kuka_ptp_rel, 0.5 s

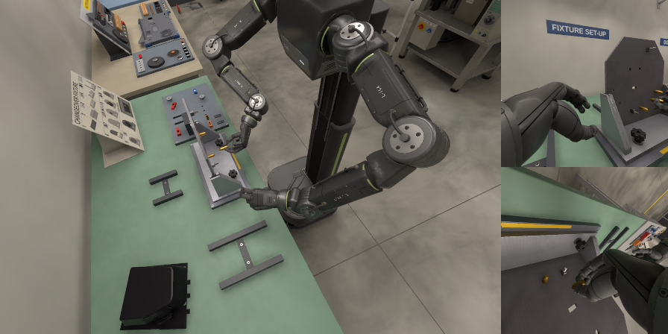R joints 65 11 -114 108 -10 -72 -11, 455 89 1017, 98 -10 -17, -1 85 -53, 3, tips 13 30 104, 20 46 106, 5 46 104, -8 36 47, -18 35 43. L joints 70 82 -121 100 56 37 53, 447 315 1031, 30 -73 -61, -89 2 -46, 30, tips 12 -18 104, 20 -61 106, 5 -61 106, -8 -34 55, -18 -33 50. Torso joints 889. Base. Camera 518 687 1701, -13 -56 -82, -92 37 -11

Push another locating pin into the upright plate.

R: PTP_REL {A1 -4.16, A2 -6.46, A3 3.75, A4 -15.89, A5 -2.79, A6 10.45, A7 -10.29}
R: GRIP(0.0)
R: SET_thumb({thumb_x -1.1, thumb_y 0.3, thumb_z -0.8})
L: PTP_REL {A1 -0.03, A2 -0.10, A3 0.02, A4 0.00, A5 0.15, A6 -0.07, A7 -0.14}
